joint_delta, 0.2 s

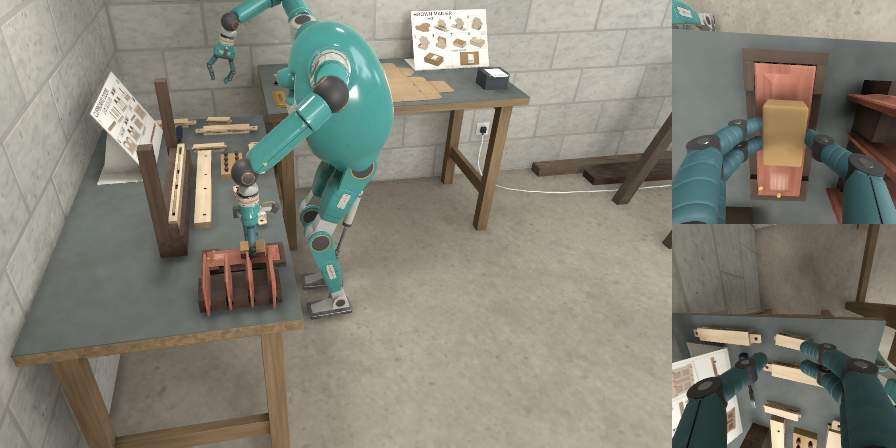R joints 96 112 -90 129 88 -59 -142, 396 -400 946, 28 1 -96, -96 -3 -28, 35, tips 0 -27 146, 12 25 147, -12 25 147. L joints 44 105 -67 86 111 -54 -100, 336 626 811, 0 0 -100, 0 100 0, 39, tips 0 28 145, 12 -28 146, -12 -28 146. Torso joints 453. Base. Camera 342 1822 1703, -17 -80 -57, -98 19 1

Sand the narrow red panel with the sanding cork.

R501499501500500499501499t500500500i500500500m500499500 L547423525412455434509486t500471489i500523493m500523493 B500500500
